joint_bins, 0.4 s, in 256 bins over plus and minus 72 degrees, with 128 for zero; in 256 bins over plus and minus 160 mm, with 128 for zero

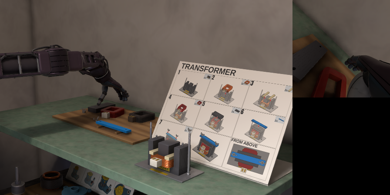R joints 91 -2 -102 43 79 -51 36, 673 78 61, 0 0 -100, 96 29 0, 81, tips 13 -24 95, 18 102 96, 3 102 97, -10 103 94, -24 99 76. Torso joints 580. Base. Camera -58 -1426 454, 50 84 -22, 86 -51 1

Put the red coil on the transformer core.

117 128 142 125 112 127 125 255 128 128 128 128 128 128 128 128 128 128 128 128 128 128 128 130 128 128 128
